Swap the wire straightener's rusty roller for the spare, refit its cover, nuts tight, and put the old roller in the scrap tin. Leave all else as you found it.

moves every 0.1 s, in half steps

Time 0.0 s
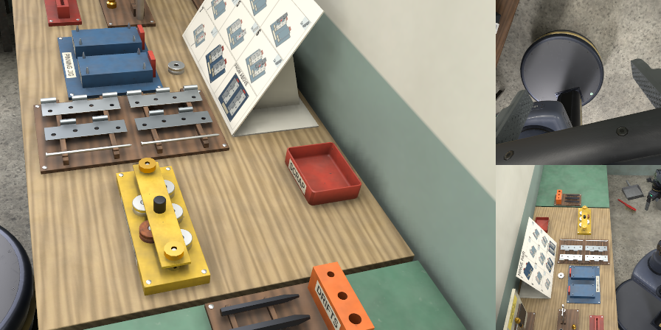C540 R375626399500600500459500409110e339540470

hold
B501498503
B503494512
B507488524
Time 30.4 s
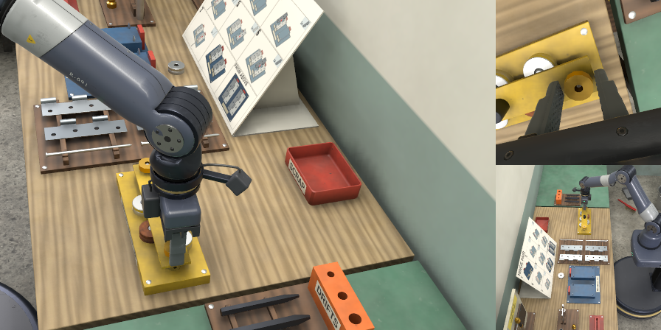C540 R492672397500600500515500401037e424567416

R498498500500608500500
R498500500500608500500
R500498500500600498463
R500498500500562498500
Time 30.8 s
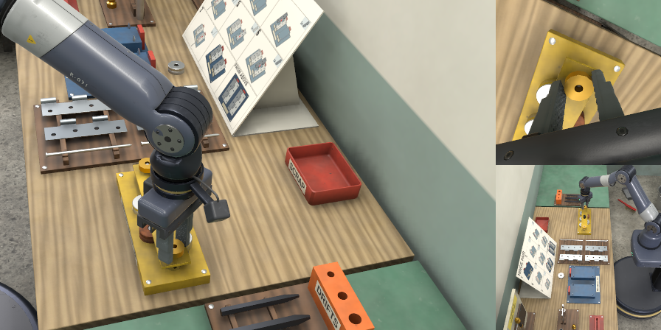C540 R492672397500600500443500418029e424567416

hold
R498498500500502500500
hold
hold
R498498500500454500500
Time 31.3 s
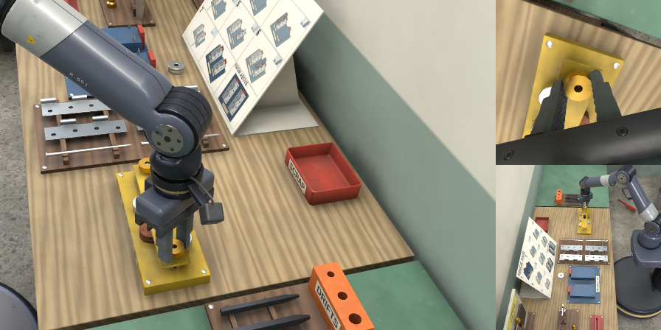C540 R492672397500600500444500417028e424567416

R498498500500408500500
R498498500500394500500
R498498500500392500500
R498498500500394502500
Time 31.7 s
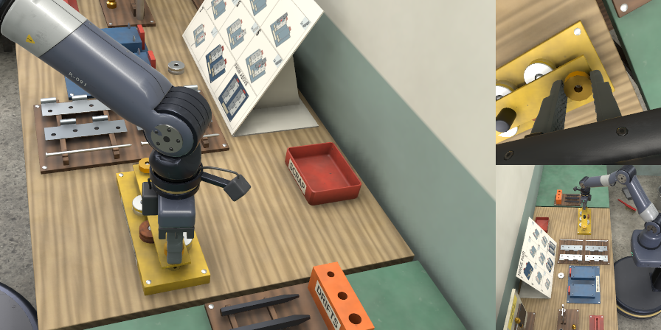C540 R492672397500600500521500402028e424567416

R498496500500392502500
R498496500500390500500
R498496500500394500500
R498496500500394500500
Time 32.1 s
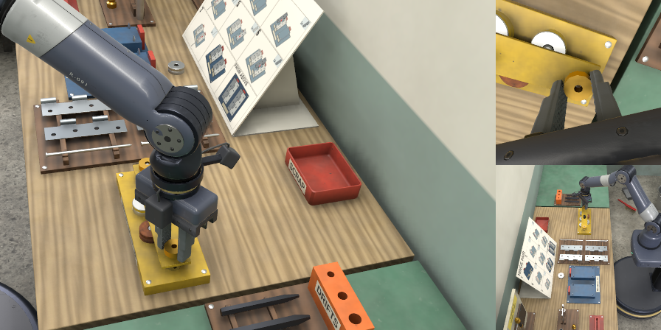C540 R492672397500600500586500449028e424567416

R498496500500392500500
R498496500500390500500
R498494500500392500500
R498494500500392502500
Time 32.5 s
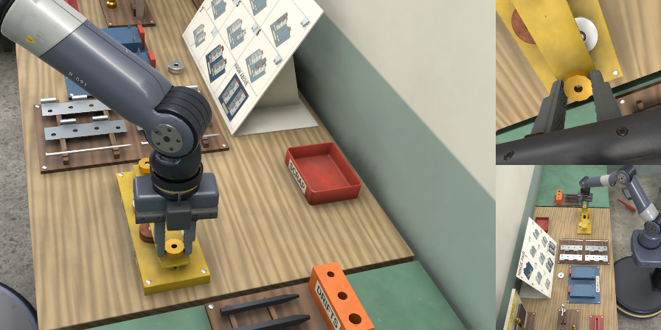C540 R492672397500600500596500529028e423566416

R498494500500394502500
R498494500500392500500
R498494500500400500500
R498498500500438500500
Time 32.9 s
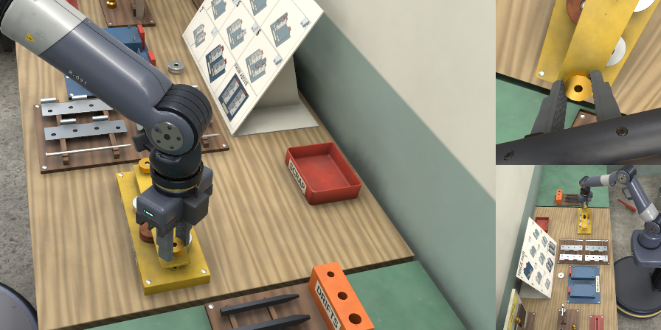C540 R492671397500600500550500587028e423566416

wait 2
R498500500500500500500
hold
R498496500
R498484500
